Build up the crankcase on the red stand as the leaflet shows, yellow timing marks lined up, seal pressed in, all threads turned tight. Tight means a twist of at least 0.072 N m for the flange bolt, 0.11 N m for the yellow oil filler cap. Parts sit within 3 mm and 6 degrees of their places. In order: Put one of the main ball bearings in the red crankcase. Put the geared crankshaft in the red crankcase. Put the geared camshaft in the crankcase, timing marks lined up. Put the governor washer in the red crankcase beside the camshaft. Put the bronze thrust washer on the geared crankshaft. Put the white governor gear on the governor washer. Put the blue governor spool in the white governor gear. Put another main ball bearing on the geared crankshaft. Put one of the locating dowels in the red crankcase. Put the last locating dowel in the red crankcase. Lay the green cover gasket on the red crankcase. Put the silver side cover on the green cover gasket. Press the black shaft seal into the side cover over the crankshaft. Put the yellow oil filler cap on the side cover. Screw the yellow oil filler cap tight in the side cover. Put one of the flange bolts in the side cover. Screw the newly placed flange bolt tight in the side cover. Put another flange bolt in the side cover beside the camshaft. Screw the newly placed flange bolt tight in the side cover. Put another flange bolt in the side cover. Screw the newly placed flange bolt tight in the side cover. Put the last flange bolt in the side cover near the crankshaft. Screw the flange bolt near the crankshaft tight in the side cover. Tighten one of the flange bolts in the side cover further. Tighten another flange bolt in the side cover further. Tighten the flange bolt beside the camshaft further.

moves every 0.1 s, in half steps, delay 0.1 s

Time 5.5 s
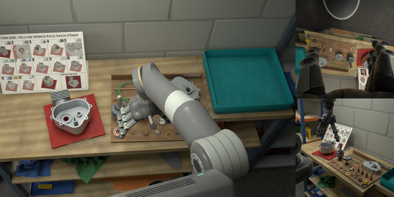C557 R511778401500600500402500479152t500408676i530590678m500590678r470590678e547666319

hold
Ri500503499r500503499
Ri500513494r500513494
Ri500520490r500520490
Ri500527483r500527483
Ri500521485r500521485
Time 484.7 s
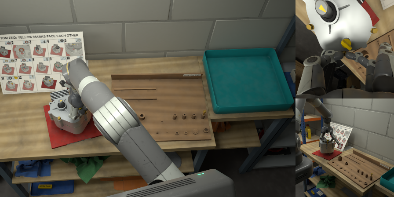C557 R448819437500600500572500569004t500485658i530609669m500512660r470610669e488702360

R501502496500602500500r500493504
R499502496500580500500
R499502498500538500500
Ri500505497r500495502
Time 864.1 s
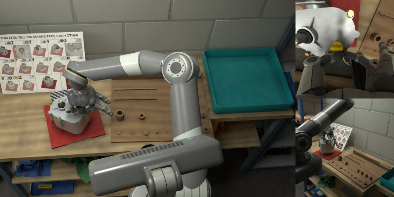C557 R448820437499600500598501520005t500485657i530606671m500513660r470605671e538715415

Rt500514492i500499500m500476485
R502514501498502499500i500497502m500475485r500498501
hold
R502512501t500509495i500498501m500483491
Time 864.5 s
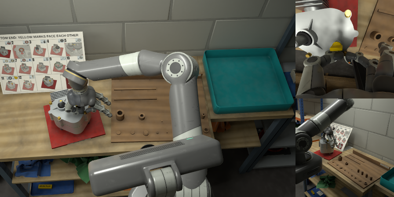C557 R448820437499600500598501518005t500485657i530604672m500513660r470603673e538715415

R500506500500498500500t500502499i500501499m500497499r500501500
R500500500500496500500t500499500i500502498m500501500
R500496500500494500500t500497500m500503500
R502494501500494500500
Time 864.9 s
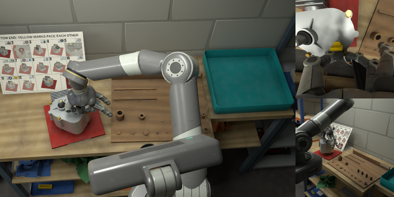C557 R448820437500600500598500521007t500484657i530604671m500514660r470604672e538714415

R500494500i500504498r500502498
R500496500i500510494r500511492
Ri500512492r500514490
Rt500499501i500512491r500514490
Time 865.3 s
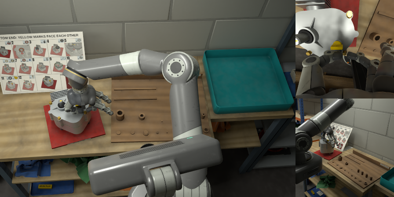C557 R449819437500600500597500523011t500482657i530613666m500516660r470613666e538714415

Ri500510492r500510493
Ri500507495r500507494
Ri500505497
Rr500501498
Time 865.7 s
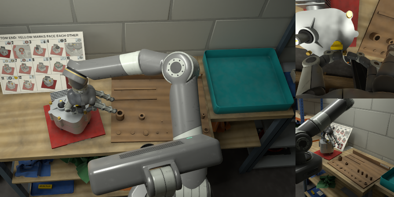C557 R449819437500600500597500523011t500481658i530624657m500516660r470621660e538714415

R501492498r500505496
R501472498500498500500i500501499r500505496
R498452499500490500500r500505496e505482491
R494438498500474500500e503480488
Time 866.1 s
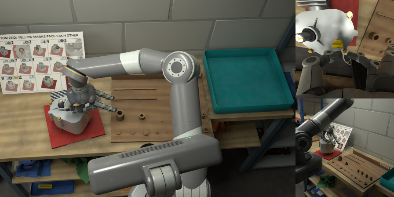C557 R448813436499600500597501526012t500481658i530623658m500516660r470624658e539711413

R490444497500458500500e499482489
R485466496500442500500e491494495
R481486495501430498500e487506503
R481496495501426498500r500502498
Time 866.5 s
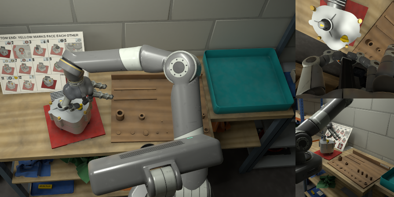C557 R445805435500600500577500564012t500481658i530623658m500516660r470623658e538709412

R483500495500426500500
R483500493498426499500
R483500495500428500500e488514507
R481500495500428500500e490516508
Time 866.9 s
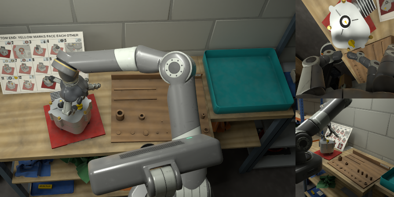C557 R441805434500600500530500595012t500481658i530623658m500516660r470623659e535711413

R481500493500428500500e486512505
R481500493500426500500e487508503
R483500495500426500500e487508503
R483500495500428500500e487508503
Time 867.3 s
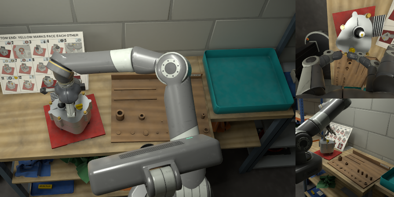C557 R437805433500600500474500596012t500481658i530623658m500516660r470623659e532714414

R483500495500428500500e485508502
R481500495500426500500e485508502
R481500493500426500500e485508502
R481500493500428500500e485506500
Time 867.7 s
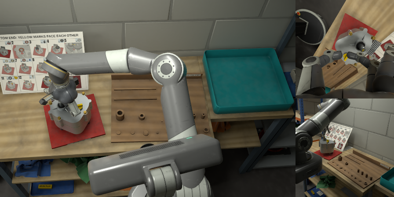C557 R433805432500600500426500567012t500481658i530623658m500516660r470623659e528716414

R483500495500428500500e485506500
R483500495500426500500e485508500
R483500495502426501500e485508500
R481500495502426501500
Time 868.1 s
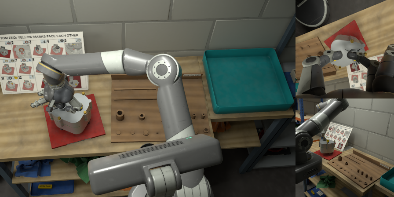C557 R429805431500600500401500516012t500481658i530623658m500516660r470623659e525717414

R481500493500428500500
R481500493500428500500
R483502495500428500500e487510503
R483506493500428500500e486514505
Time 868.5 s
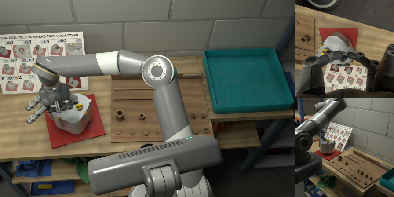C557 R425805429500600500408500460012t500481658i530623658m500516660r470623659e521719414

R485520496500436500500e486518505
R486540496500450500500
R490552497500466500500
R496548499502484501500
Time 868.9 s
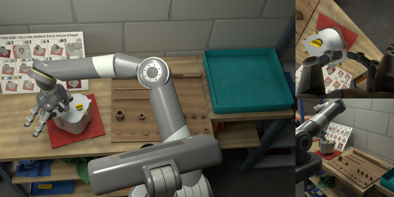C557 R422813428500600500431500428012t500481658i530623658m500516660r470623659e517724416

R500534500
R502514501
R500502500
hold
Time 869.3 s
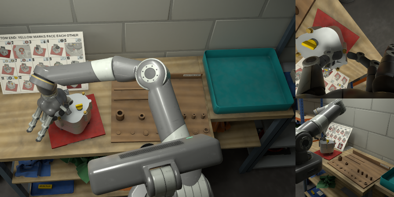C557 R422817428500600500432500427012t500481658i530623658m500516660r470623659e517725416

hold
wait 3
R502508499498496499500
R504516499498490501500
R502512501
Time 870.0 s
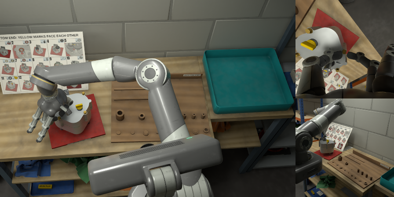C557 R422819428500600499435499424012t500481658i530623658m500516660r470623659e517726417

R500506500
hold
hold
hold
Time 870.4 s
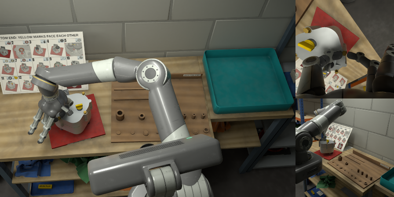C557 R422820428499600499435499424012t500481658i530623658m500516660r470623659e517727417

Rt500504500m500496500r500502498
Rt500505500m500495500
Rt500505500m500495500
Rt500504500m500495500
Rt500502498i500501499m500495497r500502498
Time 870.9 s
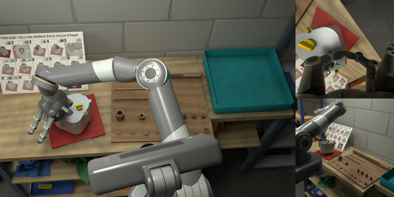C557 R422820428499600499435499424005t500485658i530623658m500513661r470622659e518727417

Ri500499501r500501499
Rr500500499
Ri500498501r500500499
Rt500503498i500498501r500500499
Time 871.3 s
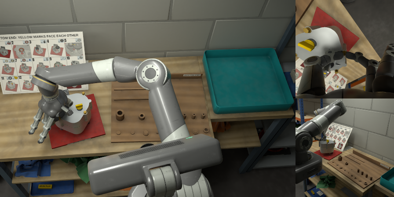C557 R422820428499600499435499424004t500484658i530621660m500512660r470618663e517727417

R502502501t500504498i500498502m500494497r500502498
R502504501t500505498i500495504m500493497r500503497
R502506501
R502510501t500506497i500497502m500491496r500504497
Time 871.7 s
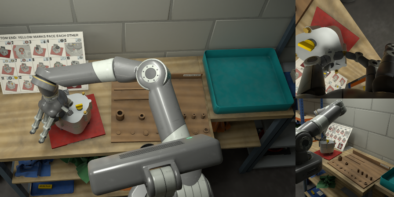C557 R422820428499600499435499424004t500485658i530616664m500512660r470614666e518727417

R500512500i500497502r500504497
R500514500i500497502m500490495
R502516501
Rt500507497i500498502m500488495r500499500
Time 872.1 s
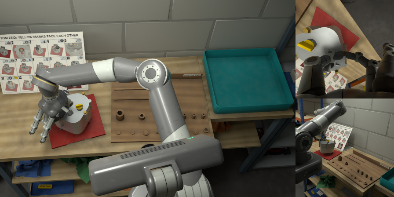C557 R422820428499600500435499424005t500485657i530613666m500512659r470618663e517727417

hold
R500516500t500508496i500497502m500487494r500499501
Ri500499500m500486494r500494504
hold
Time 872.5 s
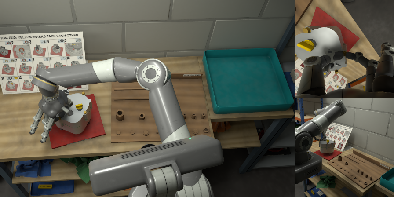C557 R422820428499600500435499424005t500485657i530611668m500512659r470615665e517727417

R500516500501502498500t500510495i500498501m500485493r500497502
R502516501501512498500i500497502r500497502e499512504
R502514501498524499500m500484492r500497502
R502514501498530499500t500511495i500497502m500483492
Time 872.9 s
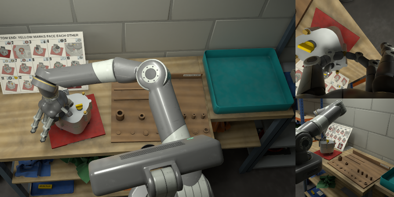C557 R422820428499600500428499430004t500485657i530609669m500512659r470609669e518728417

R500514500501532498500m500482491r500497502
R500514500501532498500
R502514501498530499500t500512494i500498501m500481490r500497501
R502514501498530499500i500497501m500480489r500498501e502512507
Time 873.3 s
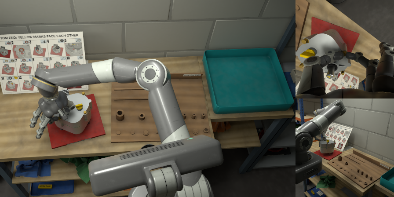C557 R422820428499600500414500449004t500485657i530607670m500512659r470606671e517727417

R502514501498530499500
R501514502498532499500t500513493i500498501m500479488r500498501
R501514502500532500500
R501514502501530498500t500513492i500498501m500478487r500497501
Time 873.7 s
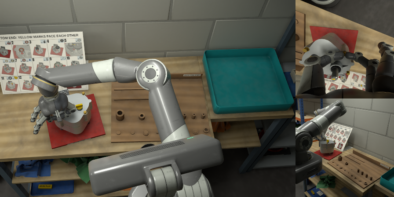C557 R422821428499600500404499471002t500486657i530604671m500511658r470604672e517727417

R502514501501530498500t500513492i500498501r500498501
R502514501498532499500t500514492i500498502m500478487
R502512501498532499500i500498502r500498501e505512505
R501512502500530500500m500477486
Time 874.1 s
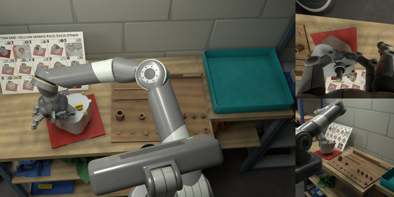C557 R422821428500600500400500494001t500487657i530602673m500511658r470601673e517728417

R501514502500528500500
R504514501500518500500t500515490i500498501m500476484r500498501
hold
Rt500516490i500498501m500474483r500497502
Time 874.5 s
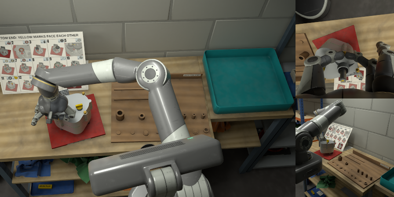C557 R422821428499600500400499507001t500487656i530599674m500511658r470599674e517727417

hold
R502512501t500513492m500479487
R502506501498498499500t500504498m500492497r500501499
R502500501498496499500t500499500i500501500m500501500
R502496501500494500500t500498500m500502500
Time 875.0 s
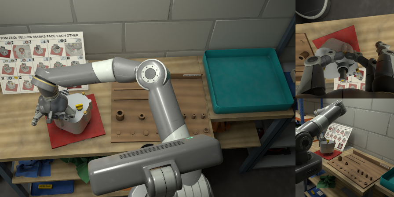C557 R422820428500600499400500506001t500486657i530599675m500511659r470598674e517727417

R502492501500494500500t500496500m500503500
R502492501500496500500
Ri500501499m500502500r500502499
Ri500511493m500502501r500512493
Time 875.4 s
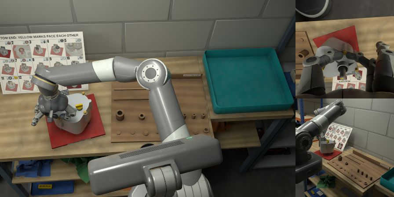C557 R422819428500600500400500502008t500483657i530600675m500514659r470599674e518726417

R500500500t500499501i500518488m500502501r500519489
Rt500499501i500519487m500502501r500518489
Ri500513490r500512491
Ri500507494r500507494
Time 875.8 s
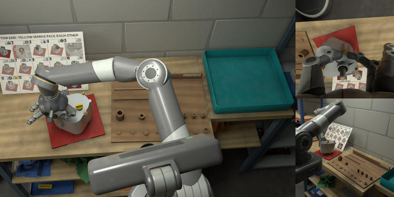C557 R422819428500600500400500503011t500482658i530621660m500516659r470620661e518726417

Ri500503497r500504496
R500500500500494500500i500505496
R500500500500466500500
R500500500500436500500r500505496e499504502
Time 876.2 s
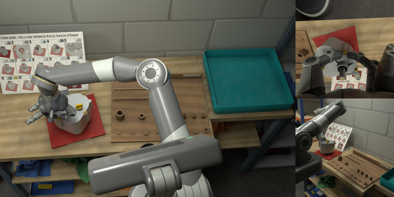C557 R422819428500600500400500491011t500482658i530624658m500516660r470620661e517726417

R500500500500422500500i500501499
R500502500500420500500
R500502500502422501500e500502500
R501502498502426501500
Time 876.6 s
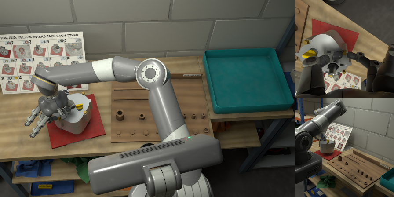C557 R422819428500600500423500436011t500482658i530625657m500516660r470625657e517727417

R502502501500454500500
R500502500
hold
hold
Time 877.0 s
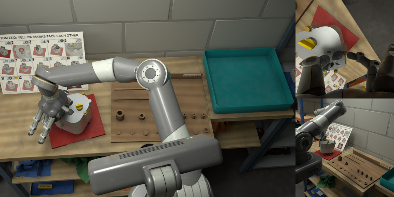C557 R422820428500600500438499422011t500482658i530625657m500516660r470625657e517727417

hold
Rt500501500
Rt500505500m500496500
hold
Rt500504500m500496500
Rt500499500m500496500
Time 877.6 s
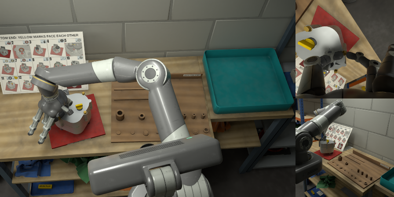C557 R422820428500600500438500422005t500485658i530625657m500513660r470625657e517727417

Rt500503498i500499501m500495497r500499501
Rt500510493i500495504m500484490r500496504
Rt500517489i500493506m500475482r500493506
Rt500519487i500492506m500472479r500491508
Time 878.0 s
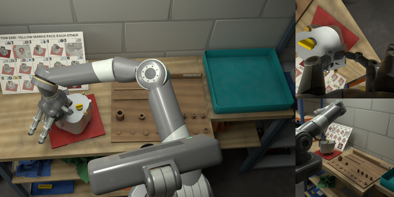C557 R422820428500600500438500422003t500485658i530620661m500512660r470620661e517727417

Rt500519487i500492506m500471479r500491507
Ri500492506r500493505
R500502500t500519487i500492505r500494504
R500504500i500492505r500495504
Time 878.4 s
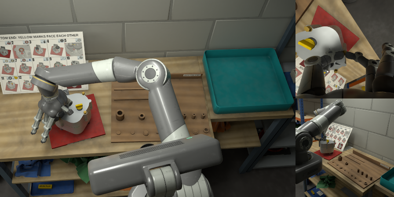C557 R422820428500600500438500422003t500486658i530610668m500512660r470610668e517727417

R500508500i500492505r500494504
R500510500i500492505
R500514500i500492504r500498501
R500516500
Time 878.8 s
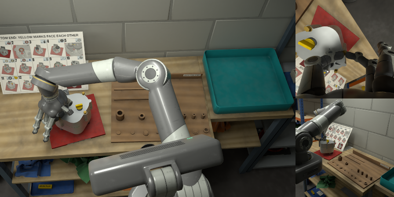C557 R422820428499600500438500422003t500486658i530600674m500512660r470605672e517727417

R500518500i500496502r500499500
Ri500496501r500497501
R500520500i500497501r500496502
Rr500495502
Rr500495502
hold
Rr500496502
R500520500498508499500
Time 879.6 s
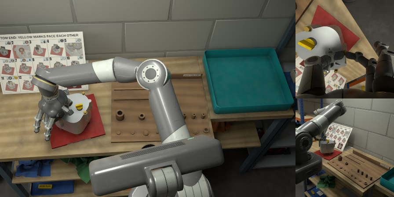C557 R422820428499600500438500422004t500485658i530595676m500512660r470597675e517727417

R500520500498518499500e500514506
R500520500499524498500e498514506
R500520500499528498500e497510503
R500520500500528500500e499506502
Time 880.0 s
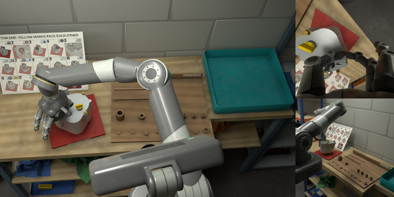C557 R422820428499600500427499431004t500485658i530595676m500512660r470595676e517727417

R500520500500528500500e499510504
R500518500499528498500
R500518500498528499500
R500518500500528500500
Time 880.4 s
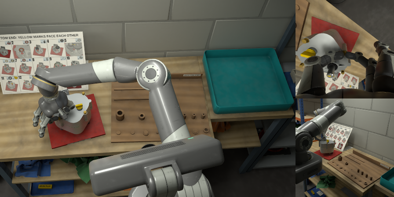C557 R422820428500600500414500449003t500485658i530595676m500512660r470594677e517727417

R500518500498528499500
R500516500498528499500m500477484
R498516499501528498500m500478486
R498516499501528498500e497512503
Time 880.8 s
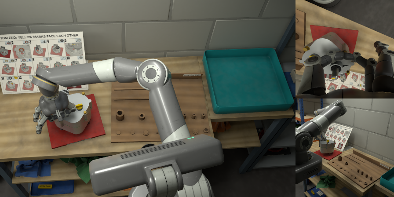C557 R422820428499600500405499468000t500488656i530595676m500505655r470594677e517727417

R498516499498528499500
R498516499498520499500t500518489
hold
hold
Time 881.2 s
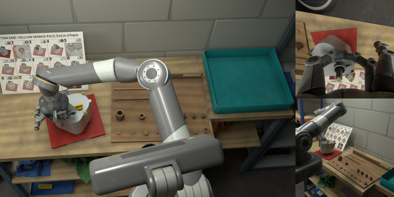C557 R422820428499600500401499484000t500488656i530595676m500505655r470594677e518728417

R498510499t500517489i500501500m500479486r500501499
R498502499501496498500t500511493i500509496m500486492r500509495
R498498499501492498500t500501499i500520489m500501501r500517491
R498496499500492500500t500494501i500518489m500510504r500523486
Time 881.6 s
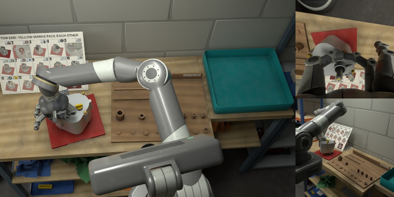C557 R422820428500600500402500482000t500488656i530600674m500505656r470600674e518727417

R498494499t500494501i500516489m500511504r500519487
Rt500495501i500513489r500514489
hold
R500500500
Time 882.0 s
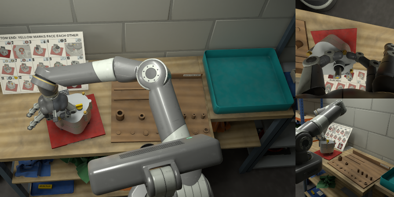C557 R422819428499600500402499480010t500482657i530621660m500516660r470623659e518727417

hold
Ri500501500
hold
hold
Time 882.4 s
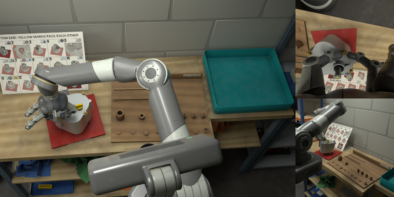C557 R422819428499600500402499480012t500481658i530626656m500516660r470625657e518727417

R500502500500470500500
R500504500500444500500
R500504500500460500500
Re499508504
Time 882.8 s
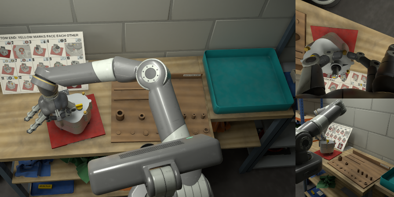C557 R422820428499600500410499456012t500481658i530625657m500516660r470625657e517726417

R500502500
hold
hold
hold
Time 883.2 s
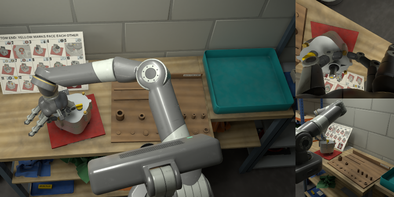C557 R422820428499600500411499454012t500481658i530625657m500516660r470625657e517728417

Rt500505500m500495500
hold
Rt500505500m500495500
Rt500499500m500499500
Rt500502498i500499501m500495497r500498502
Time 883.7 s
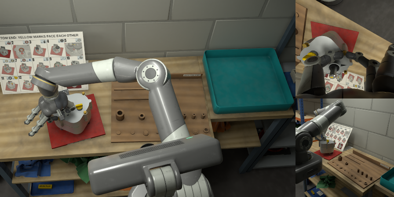C557 R422820428499600500411499455005t500484658i530625657m500513660r470625657e518727417

Rt500503498i500497502m500494497r500496504
Ri500497503m500495498
Ri500497502r500498502
R502502501t500504498i500495504m500494497r500499501
R502504501m500493497r500499501
